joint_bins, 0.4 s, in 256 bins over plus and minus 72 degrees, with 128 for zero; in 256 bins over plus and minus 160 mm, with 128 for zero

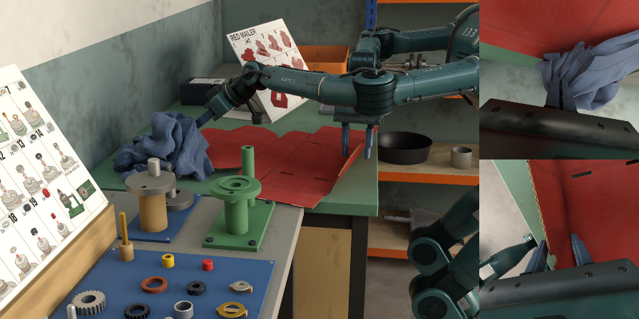R joints 87 -16 -89 73 -94 81 8, 370 209 43, 2 16 -99, 99 -15 0, 42. L joints 82 27 -80 56 57 -46 32, 766 215 97, 77 -8 -64, 9 100 -1, 3. Torso joints 286. Base. Camera 309 1572 523, 23 -91 -34, -97 -24 -3

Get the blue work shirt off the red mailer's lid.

125 128 126 125 127 125 126 0 128 128 128 128 128 128 128 1 128 128 128 128
